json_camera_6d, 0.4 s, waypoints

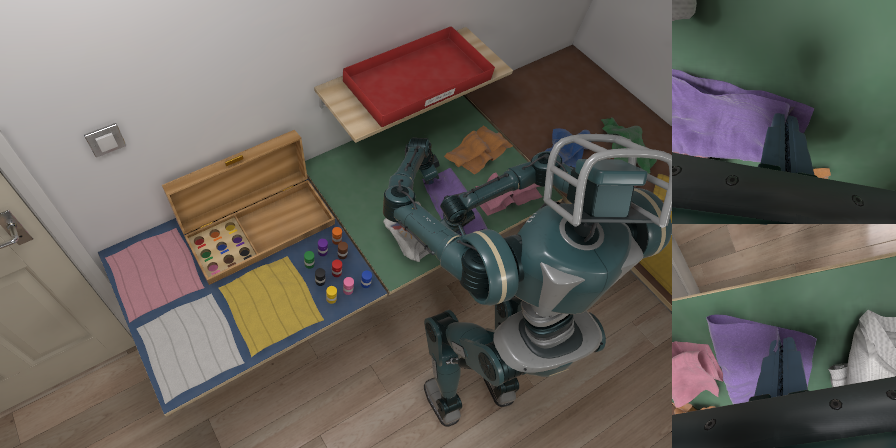R 402 21 1821, 27 33 91, -81 58 3, 2. L 327 -154 1934, 30 42 85, -33 -80 51, 2. Base. Camera 1570, 2 -54 -84
{"right": {"position": [0.402, 0.021, 1.821], "rotation": [0.521, 0.743, -0.420, -0.811, 0.585, 0.027], "gripper": 0.002}, "left": {"position": [0.327, -0.154, 1.934], "rotation": [-0.895, 0.434, 0.101, -0.328, -0.795, 0.510], "gripper": 0.002}, "base": [0.000, 0.000, 0.000]}

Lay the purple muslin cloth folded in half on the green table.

{"right": {"position": [0.400, 0.023, 1.822], "rotation": [0.522, 0.740, -0.424, -0.808, 0.588, 0.033], "gripper": 0.000}, "left": {"position": [0.327, -0.153, 1.935], "rotation": [-0.895, 0.435, 0.103, -0.327, -0.794, 0.513], "gripper": 0.001}, "base": [0.000, 0.000, 0.000]}
